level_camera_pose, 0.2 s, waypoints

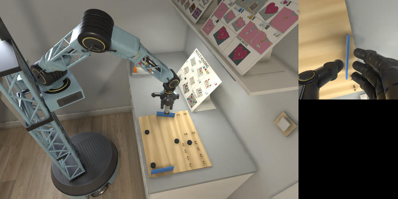R 124 879 773, 1 100 8, 10 -8 99, 18, tips 0 -22 176, 30 20 178, 0 19 178, -30 19 179. Camera 966, 1 71 70, 100 -1 0
R531720443501600508510492599018t500500500i500500500m500500500r500500500

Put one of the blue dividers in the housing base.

R531727443501600508510492599018m500499500
